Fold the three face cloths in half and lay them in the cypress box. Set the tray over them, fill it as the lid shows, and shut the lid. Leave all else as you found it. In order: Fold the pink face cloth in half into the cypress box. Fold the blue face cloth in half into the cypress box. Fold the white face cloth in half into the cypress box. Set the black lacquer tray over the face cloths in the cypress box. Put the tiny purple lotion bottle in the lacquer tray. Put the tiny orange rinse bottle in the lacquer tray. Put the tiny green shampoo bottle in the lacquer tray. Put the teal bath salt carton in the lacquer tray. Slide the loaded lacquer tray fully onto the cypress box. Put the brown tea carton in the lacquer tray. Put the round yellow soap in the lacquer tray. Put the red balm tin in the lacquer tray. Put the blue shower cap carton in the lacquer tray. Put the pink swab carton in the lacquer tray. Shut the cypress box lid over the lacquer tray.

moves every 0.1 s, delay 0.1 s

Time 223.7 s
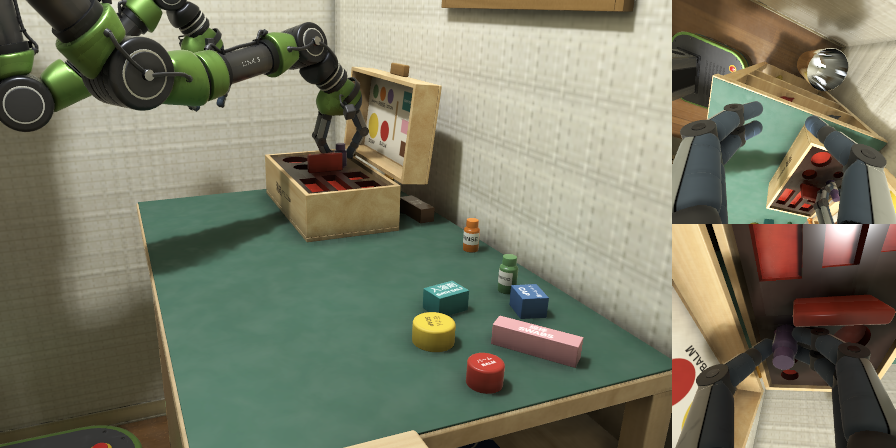C519 R507569559503598520406510467018t500481645i512517646m488516646e429520479 L436547587501600500580500560045t500532645i512469646m488469646e358540544

Rt500498500i500503500m500503500
Rt500497500i500504500m500504500
Rt500494500i500506500m500507500
hold
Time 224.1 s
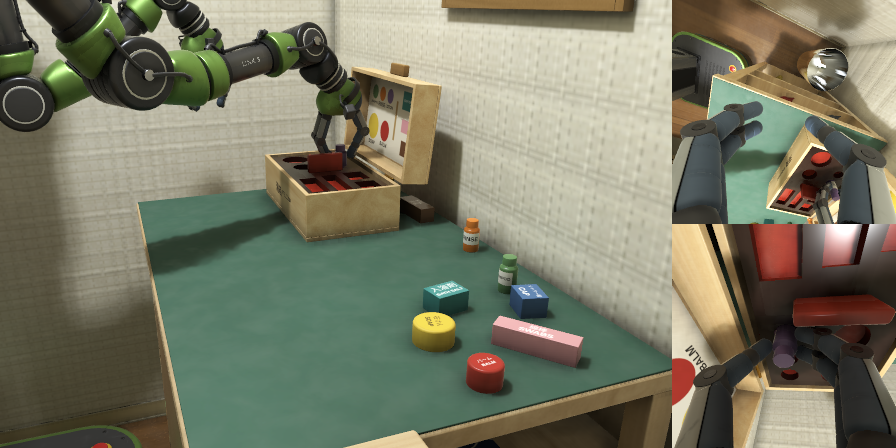C519 R507569559503598520406510467025t500478645i512520647m488519646e429520479 L436547587501600500580500560045t500532645i512469646m488469646e358540544

hold
hold
Rm500501500
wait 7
R499494499
R499488499
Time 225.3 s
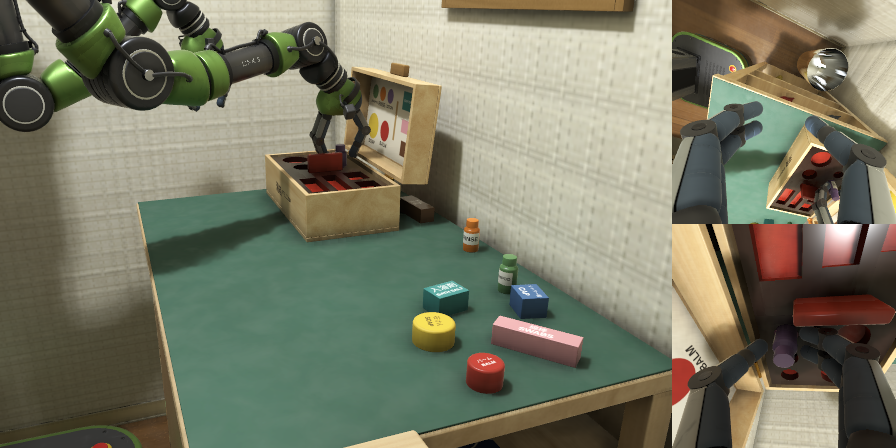C519 R507569559503598520406510467034t500474645i512525647m488525647e429520479 L436547587501600500580500560045t500532645i512469646m488469646e358540544

R499482499
R498479498
R497476495500502499500
R497474491500503499500
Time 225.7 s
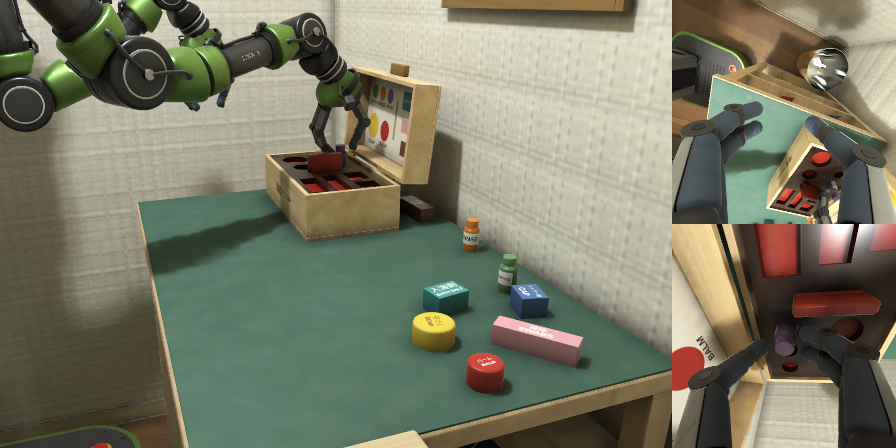C519 R507564559503598520406510467034t500474645i512525647m488525647e429520479 L436547587501600500580500560045t500532645i512469646m488469646e358540544

R496474485501505498500
R497476479501505498500
R498481474501506498500
R500486471500506499500
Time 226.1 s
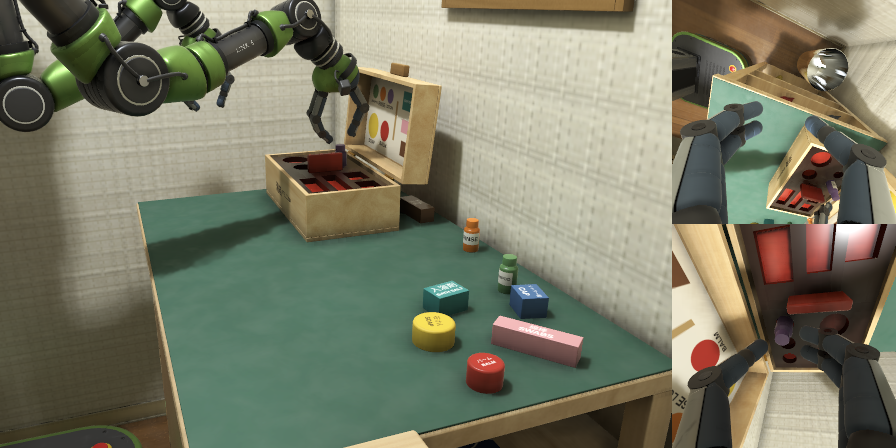C519 R506556554506598520405512472034t500474645i512525647m488525647e428522478 L436547587501600500580500560045t500532645i512469646m488469646e358540544

R502491467500507500500
R504493464500507500500
R506495459500507499500
R507495457500507499500
